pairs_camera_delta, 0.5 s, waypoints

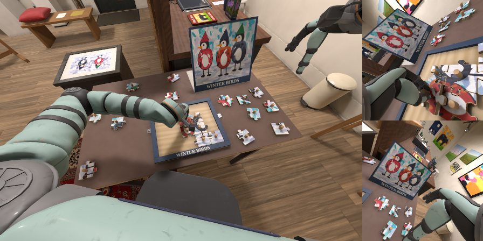R 309 -170 327, 4 49 87, 18 -86 48, 81, tips 13 -10 103, 18 89 104, 3 90 105. L 14 -12 562, 4 49 87, -34 82 -45, 3, tips 13 -32 104, 20 -46 105, 5 -49 105. Camera 528, -4 -50 -87

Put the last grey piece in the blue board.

R: position x=+0 y=+0 z=+0 | L: position x=+1 y=+3 z=+9 rotation rx=+0.9 ry=-0.3 rz=+0.6 grip=-3 thumb thumb_x=+1 thumb_y=-9 thumb_z=-3 index index_x=+0 index_y=+4 index_z=-1 middle middle_x=+0 middle_y=+4 middle_z=-2
